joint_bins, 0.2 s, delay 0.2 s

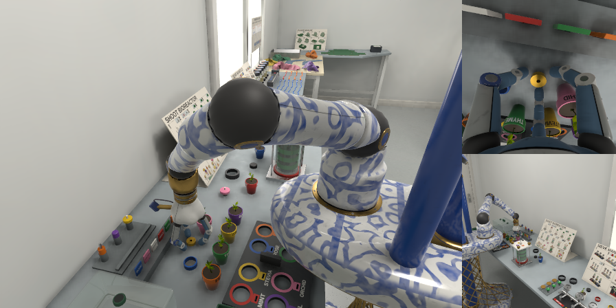R joints -68 67 -56 116 81 51 61, 428 160 15, 0 1 -100, -17 -99 -1, 41, tips 0 -28 146, 25 14 146, -25 14 147. Torso joints 594. Base. Camera 60 607 602, 40 -78 -48, -89 -45 -2

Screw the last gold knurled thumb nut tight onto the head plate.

128 128 128 128 128 128 128 50 128 131 128 126 127 128 130 127 128 128 128 128 128
